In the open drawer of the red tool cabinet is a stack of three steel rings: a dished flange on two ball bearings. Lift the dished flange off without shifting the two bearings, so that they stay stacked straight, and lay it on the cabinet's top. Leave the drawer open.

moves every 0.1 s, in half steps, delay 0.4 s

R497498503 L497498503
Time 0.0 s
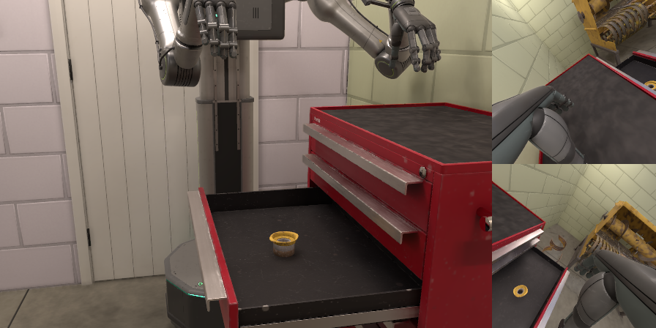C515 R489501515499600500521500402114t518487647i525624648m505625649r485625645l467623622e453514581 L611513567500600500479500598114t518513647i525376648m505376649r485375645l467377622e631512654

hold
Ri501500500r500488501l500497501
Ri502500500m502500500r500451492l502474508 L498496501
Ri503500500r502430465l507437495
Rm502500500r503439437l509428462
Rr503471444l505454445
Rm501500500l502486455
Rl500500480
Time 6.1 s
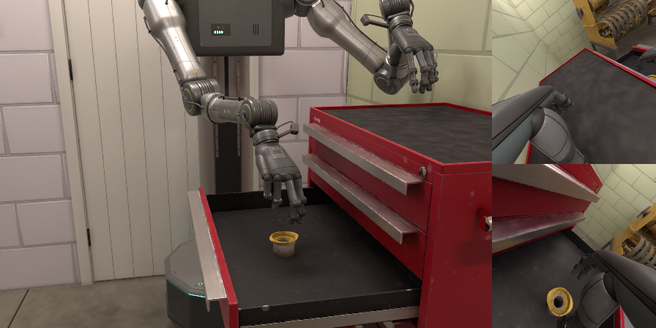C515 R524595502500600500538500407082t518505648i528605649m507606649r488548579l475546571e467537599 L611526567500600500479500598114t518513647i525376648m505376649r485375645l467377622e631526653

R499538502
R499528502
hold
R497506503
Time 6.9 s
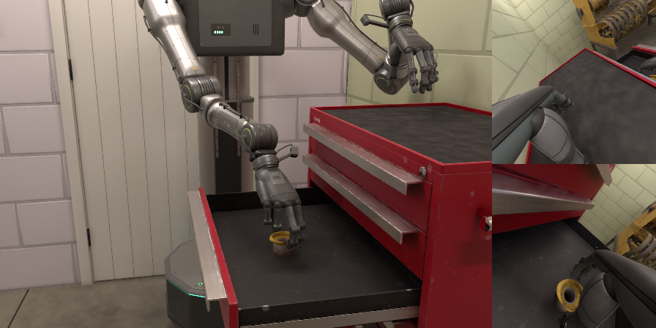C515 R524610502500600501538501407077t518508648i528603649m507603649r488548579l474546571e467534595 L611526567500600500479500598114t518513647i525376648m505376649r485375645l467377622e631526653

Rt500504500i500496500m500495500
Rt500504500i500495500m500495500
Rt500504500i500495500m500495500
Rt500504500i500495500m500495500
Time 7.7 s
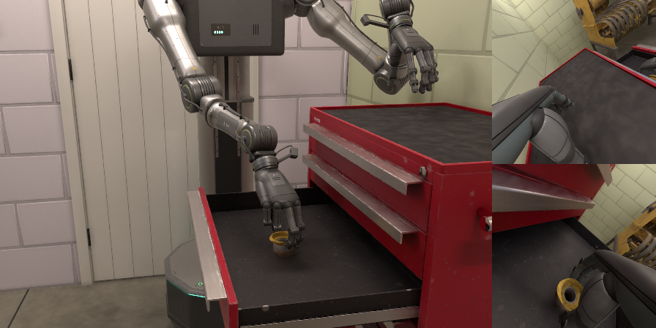C515 R523610502500600501538500407062t518515648i528595649m507594649r488548579l474546571e467534595 L611526567500600500479500598114t518513647i525376648m505376649r485375645l467377622e631526653

Rt500505499i500498499m500496499r500500499l501500499
Rt500511499i500497499m500495499r500500496l501500497
Rt500512499i500496500m500494499
Ri500495500r500500496l501501497
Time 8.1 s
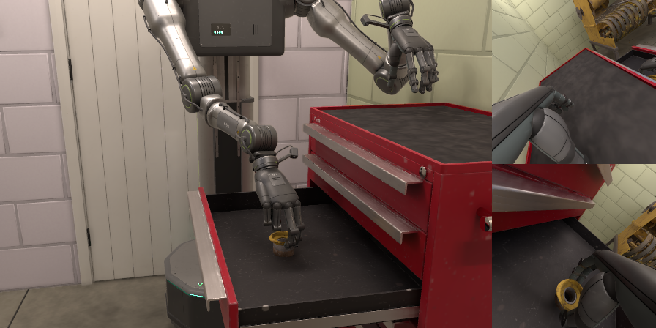C515 R523610502500600501538501407060t518515648i528591649m507593649r488548579l474546571e467534595 L611526567500600500479500598114t518513647i525376648m505376649r485375645l467377622e631526653

R498486501t501511499i499494500m500493499r500500497l501501497
R498474501i499494499r500500497l501501497
R499452502r500500497l500500497
R497434503r500501497l500500497
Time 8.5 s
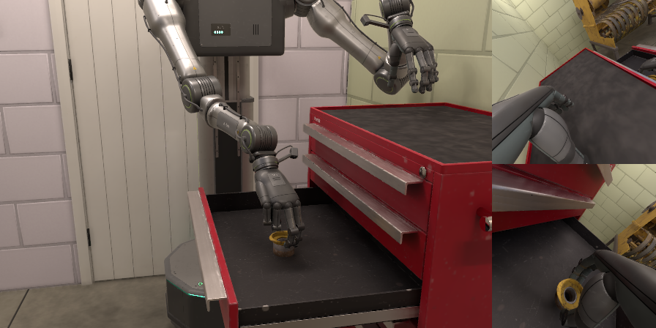C515 R523610502500600501538501407056t518517648i528591649m507592649r488548575l475547568e467534595 L611526567500600500479500598114t518513647i525376648m505376649r485375645l467377622e631526653

R499416502
R499410502t500512499r500501497l500501497
R499420502
R497438503r499501497
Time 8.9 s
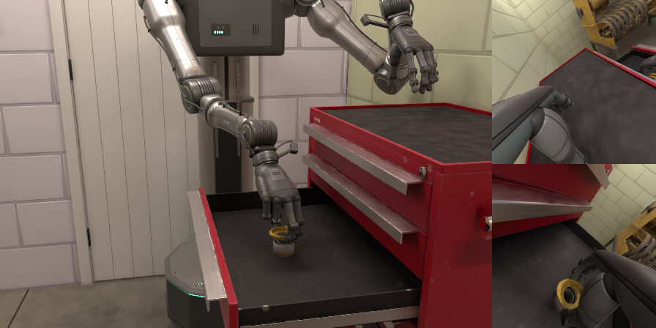C515 R523604502500600500538500407056t518517648i528590649m507591649r489548571l475547564e467536597 L611526567500600500479500598114t518513647i525376648m505376649r485375645l467377622e631526653

R496462501l500501499
hold
Rt501512499r500502499l500501500
hold
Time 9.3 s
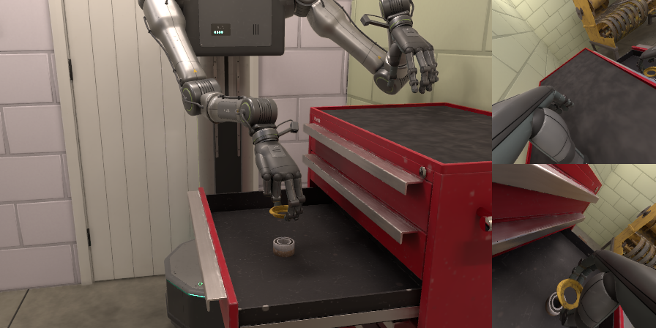C515 R523591502500600500538500407056t518517648i528590649m507591649r489549568l474548561e467537599 L611526567500600500479500598114t518513647i525376648m505376649r485375645l467377622e631526653

hold
R501480504
R505458505500498500500
R510428506499490498500
R512406507498482499500
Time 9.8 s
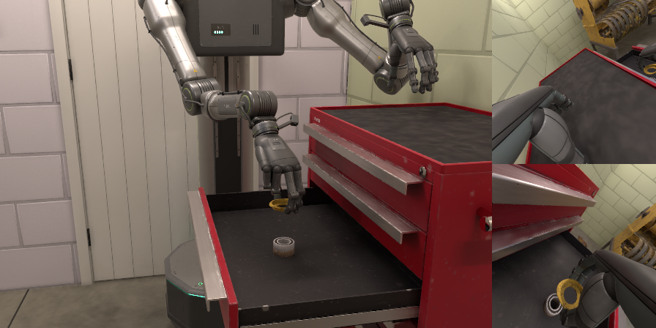C515 R523588502500600501538500407056t518517648i528590649m507591649r488551567l474550561e467537599 L611526567500600500479500598114t518513647i525376648m505376649r485375645l467377622e631526653

R513394509497470497500
R513390509497460497500
R515390508499454496500
R517390508499452496500
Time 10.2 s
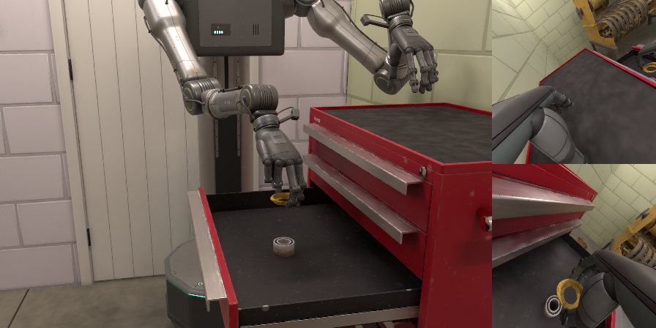C515 R525581503500600500540500409056t518517648i528590649m507591649r488551567l474550561e468536598 L611526567500600500479500598114t518513647i525376648m505376649r485375645l467377622e631526653

R522392511499452496500
R526392511497454497500
R533396516498454494500
R542400517498452494500
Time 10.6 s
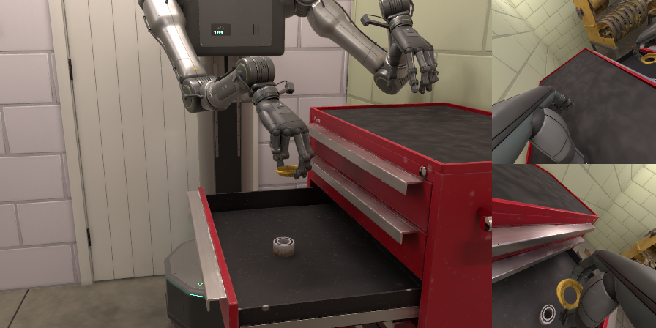C515 R528563504502600499560498420056t518517648i528590649m507591649r488551567l474550561e467532593 L611526567500600500479500598114t518513647i525376648m505376649r485375645l467377622e631526653

R554410520498452494500
R567420523499452496500
R578438526499454496500
R589452529496454495500
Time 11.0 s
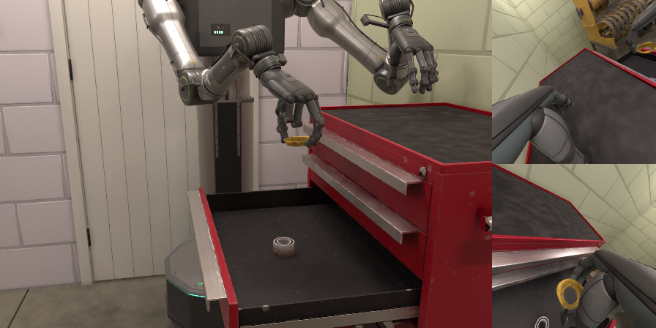C515 R533546505505600498579495439056t518517648i528590649m507591649r488551567l474550561e467525585 L611526567500600500479500598114t518513647i525376648m505376649r485375645l467377622e631526653

R594472532496454495500
R599486532496454495500
R603498533498456494500
R607506534498462494500
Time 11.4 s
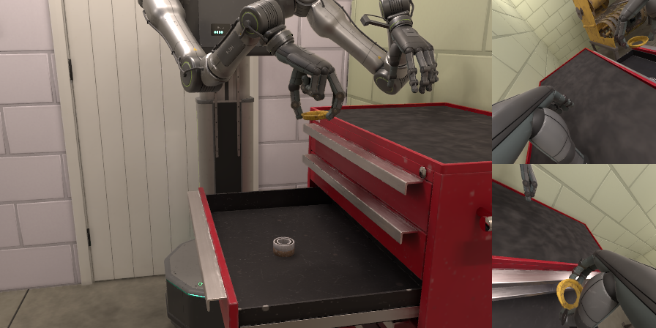C515 R545534509507600499593493463056t518517648i528590649m507591649r488551567l474550561e472514579 L611526567500600500479500598114t518513647i525376648m505376649r485375645l467377622e631526653

R605518535499472496500
R599528532
R577538528
R549542519
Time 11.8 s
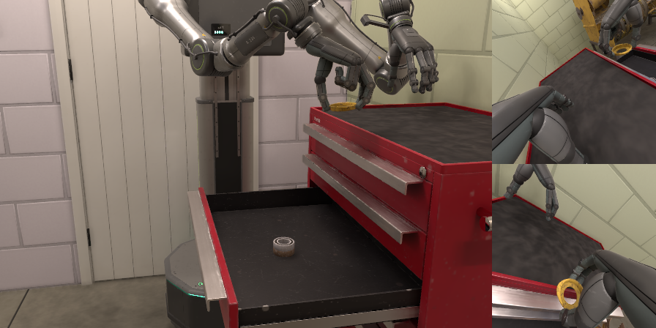C515 R562532514510600500599490489056t518517648i528590649m507591649r488551567l474550561e481501576 L611526567500600500479500598114t518513647i525376648m505376649r485375645l467377622e631526653

R522540512
R506532507
R497520505
hold
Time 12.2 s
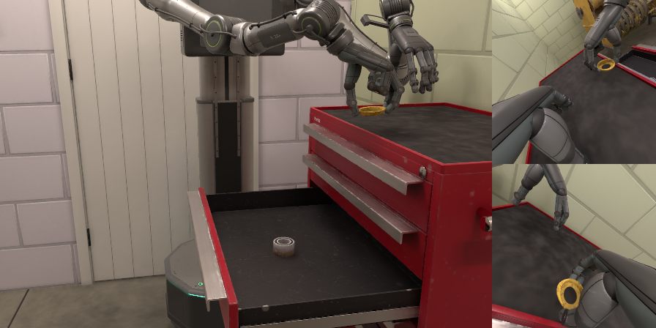C515 R579537518510599501599490499056t518517648i528590649m507591649r488551567l474550561e490489577 L611526567500600500479500598114t518513647i525376648m505376649r485375645l467377622e631526653

R495502505
hold
hold
hold
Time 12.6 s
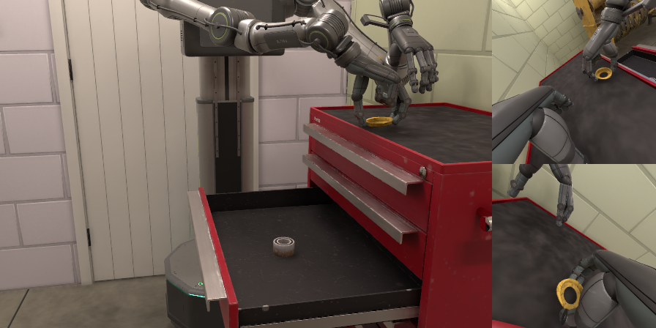C515 R581542519511599500599489498056t519517648i528590649m507591649r488551567l474550561e492486577 L611526567500600500479500598114t518513647i525376648m505376649r485375645l467377622e631526653

R493502506499500498500t500507499i500497499m500497499
Rt500501500i500499500m500499500
Rt500499500i500501500m500501500
hold
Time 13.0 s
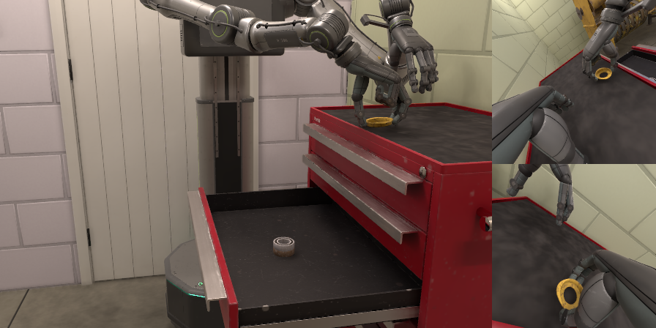C515 R581542519510599500599490499056t519517648i528590649m507591649r488551567l474550561e492485577 L611526567500600500479500598114t518513647i525376648m505376649r485375645l467377622e631526653

Rt500499500i500501500m500501500
Rt500498500i500501500m500501500
R493502504t500495500i500504500m500504500
Rt500491500i500510500m500510499r500497503l500500503
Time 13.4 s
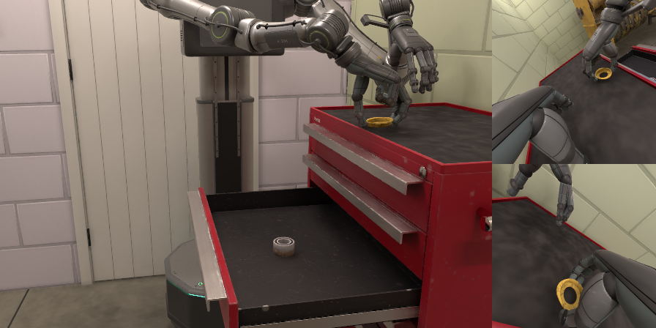C515 R581542519511599500599489499058t519516648i528591649m507592649r488551567l474550561e492486577 L611526567500600500479500598114t518513647i525376648m505376649r485375645l467377622e631526653

Rt500488500i500510500m500510499r500498508l500499504
Rt499488500m500506500r500500506l501497507
Rt499489500i500502500r500499504l501498504
Rr500500502l500500503
R491500505t499491499i500502500m500502500r500500502l500500502
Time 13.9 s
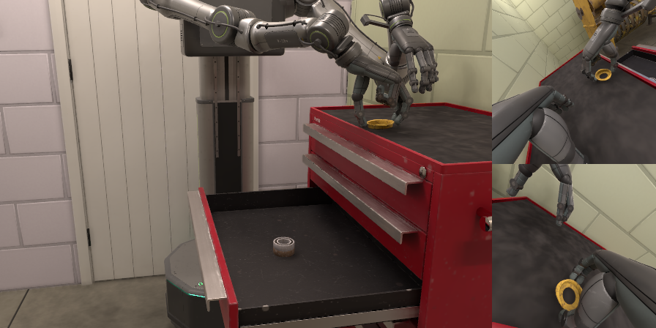C515 R582542519511599500599489499068t519514648i528598649m507599649r488549568l474549562e492486577 L611526567500600500479500598114t518513647i525376648m505376649r485375645l467377622e631526653

R489490505t499492499r500500502
R487474506r500500502l501500502
R485450506t500501500r500500502l501500502
R481428505t500504500r500500502
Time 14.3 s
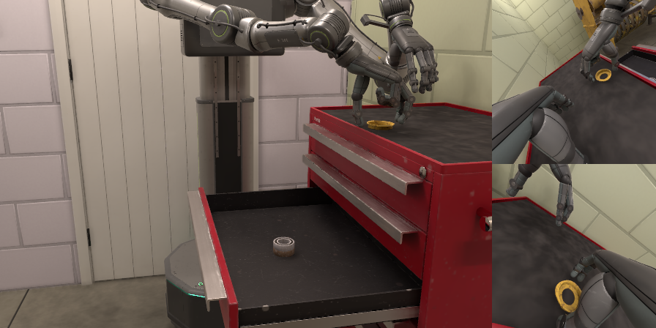C515 R582542519511599500599489499080t518505648i528602649m507603649r488548574l474548568e492485577 L611526567500600500479500598114t518513647i525376648m505376649r485375645l467377622e631526653

R474414503t500507501l500499501
R468412503r500499501
R467426501t500504500r500499501
R473446501
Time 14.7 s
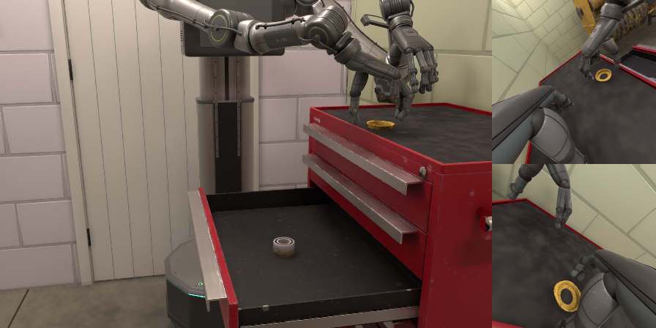C515 R580537519511599500599489498087t517500647i528604649m507605649r488549577l475547570e490490577 L611526567500600500479500598114t518513647i525376648m505376649r485375645l467377622e631526653

hold
hold
hold
hold
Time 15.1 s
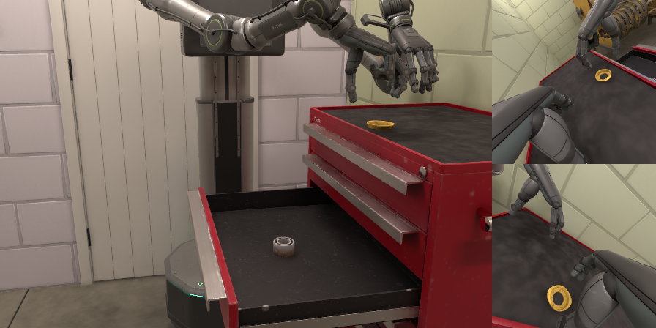C515 R576523518511599499599489498080t518507648i528604649m507605649r488548579l474546571e488491576 L611526567500600500479500598114t518513647i525376648m505376649r485375645l467377622e631526653

hold
hold
R495496504
hold
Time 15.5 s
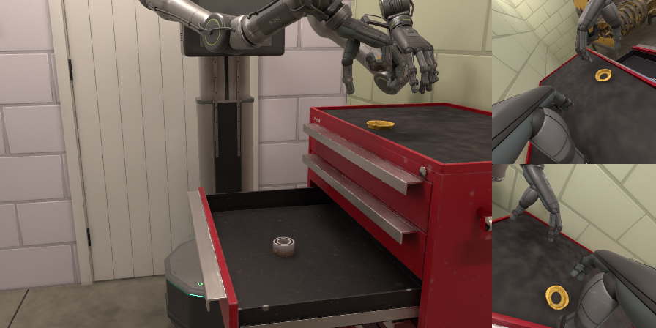C515 R575521518511599500599489499080t518507648i528604649m507605649r488548579l474546571e487491575 L611526567500600500479500598114t518513647i525376648m505376649r485375645l467377622e631526653

hold
R495498504
hold
hold
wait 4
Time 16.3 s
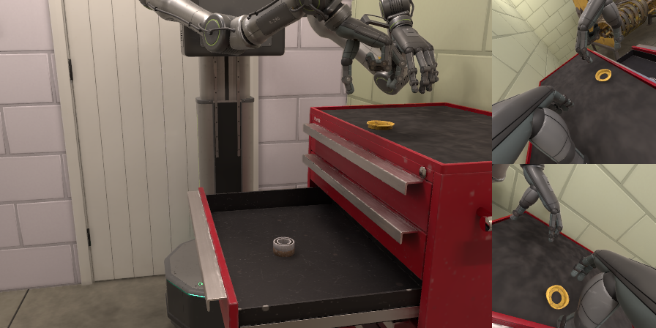C515 R575521518511599500599489499080t518507648i528604649m507605649r488548579l474546571e487491575 L611526567500600500479500598114t518513647i525376648m505376649r485375645l467377622e631526653

hold
hold
hold
hold
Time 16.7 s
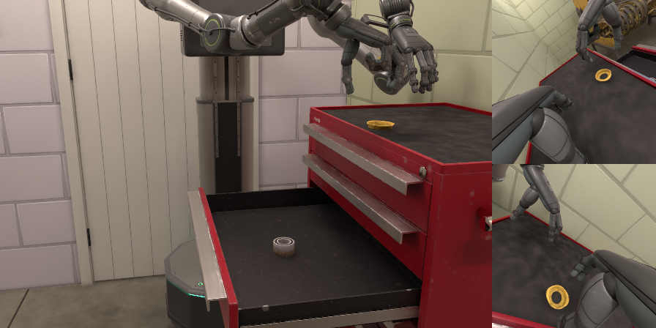C515 R575521518511599500599489499080t518507648i528604649m507605649r488548579l474546571e487491575 L611526567500600500479500598114t518513647i525376648m505376649r485375645l467377622e631526653

hold
hold
hold
hold
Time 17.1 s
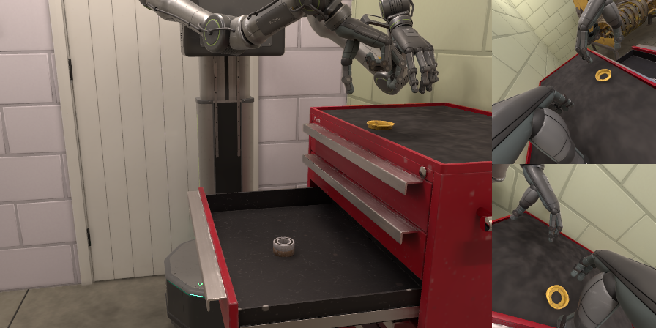C515 R575521518511599500599489499080t518507648i528604649m507605649r488548579l474546571e487491575 L611526567500600500479500598114t518513647i525376648m505376649r485375645l467377622e631526653

done
